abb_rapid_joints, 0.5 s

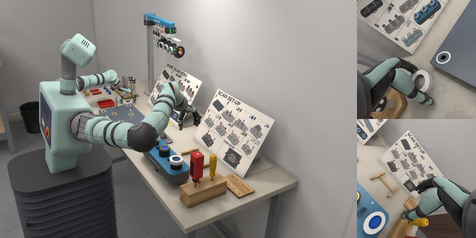R joints 79 100 -48 126 109 -82 71, 464 -299 1078, 0 0 -100, 100 9 0, 62, tips 13 2 105, 17 76 105, 3 76 106. L joints 38 69 -21 46 118 -65 -31, 544 598 817, 1 -1 -100, -97 26 -1, 78, tips 13 6 104, 18 -85 105, 3 -85 105. Torso joints 208. Base. Camera -199 -1359 1746, 45 77 -46, 87 -50 1
T_ROB_R: MoveAbsJ [78.6,100.1,-48.4,125.5,109.3,-82.3,71.0], vmax, fine, tool0;
T_ROB_R: g_MoveTo 61.9;
T_ROB_R: Set_thumb [13.0,1.7,104.8];
T_ROB_R: Set_index [17.3,76.3,105.4];
T_ROB_R: Set_middle [3.5,76.2,105.6];
T_ROB_L: MoveAbsJ [37.8,69.1,-20.9,46.5,118.0,-64.9,-30.5], vmax, fine, tool0;
T_ROB_L: g_MoveTo 78.3;
T_ROB_L: Set_thumb [12.7,6.1,104.2];
T_ROB_L: Set_index [17.6,-84.8,105.4];
T_ROB_L: Set_middle [3.1,-84.8,105.4];
Set_torso [208.4];
Set_base [0.0,0.0,0.0];

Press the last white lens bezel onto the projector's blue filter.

T_ROB_R: g_MoveTo 62.4;
T_ROB_R: Set_thumb [13.1,1.5,104.4];
T_ROB_R: Set_index [17.3,76.5,105.4];
T_ROB_R: Set_middle [3.5,75.5,105.6];
T_ROB_L: MoveAbsJ [38.2,68.9,-21.1,46.1,117.5,-64.9,-30.6], vmax, fine, tool0;
T_ROB_L: g_MoveTo 66.1;
T_ROB_L: Set_thumb [12.8,-1.4,104.3];
T_ROB_L: Set_index [17.6,-79.8,105.4];
T_ROB_L: Set_middle [3.1,-78.9,105.4];
